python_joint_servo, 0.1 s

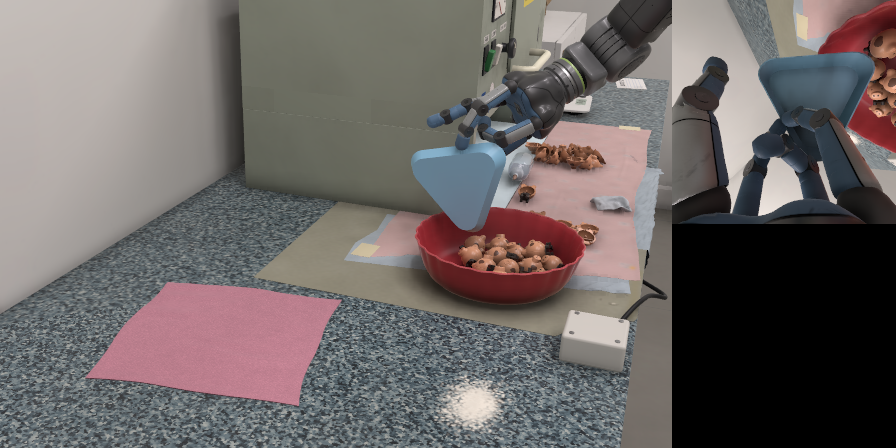R joints 125 -23 110 137 -69 -61 -55, 505 78 923, 67 55 -50, -69 70 -17, 50, tips 0 -86 147, 7 1 143, 0 -21 94, -5 0 143. Camera 265 1144 1256, 34 -86 -39, -93 -38 1
arm.servo_j([2.182, -0.399, 1.928, 2.397, -1.196, -1.073, -0.964])
arm.gripper.move(0.050)
arm.move_thumb(0.000, -0.086, 0.147)
arm.move_index(0.007, 0.001, 0.143)
arm.move_middle(0.000, -0.021, 0.094)
arm.move_ring(-0.005, 0.000, 0.143)

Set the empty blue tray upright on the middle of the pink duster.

arm.servo_j([2.148, -0.385, 1.910, 2.393, -1.205, -1.043, -0.985])
arm.gripper.move(0.049)
arm.move_index(-0.004, 0.000, 0.136)
arm.move_ring(0.006, 0.001, 0.137)
